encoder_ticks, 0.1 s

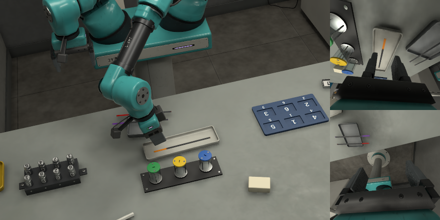R joints -13 17 109 -23 61 25, 539 -253 243, 0 0 -100, 0 -100 0, 94. L joints -29 66 64 -31 73 -40, 726 -53 69, -2 26 -97, -100 -9 0, 37. Camera 1795 -85 1186, -72 4 -69, 16 98 -10
1900,2245,3287,1791,2736,2337,94,1719,2795,2775,1695,2879,1588,37

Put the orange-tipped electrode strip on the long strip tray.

1900,2245,3287,1791,2736,2337,94,1717,2748,2795,1700,2902,1575,54
